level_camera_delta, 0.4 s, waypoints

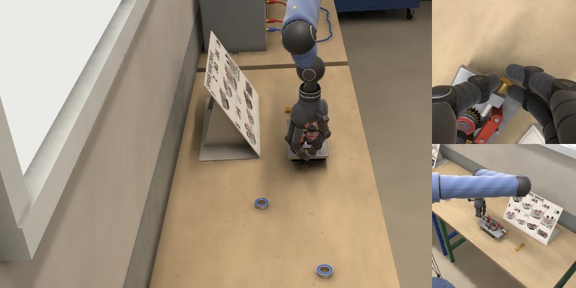R 180 1038 1616, -4 100 2, -92 -3 -39, 7, tips 0 -16 176, 15 12 177, -15 15 178. Base. Camera 1124, -4 52 85, 100 8 0

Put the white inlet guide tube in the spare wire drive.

R501500506501500500493t500503499i500500500m500494498 B500500500
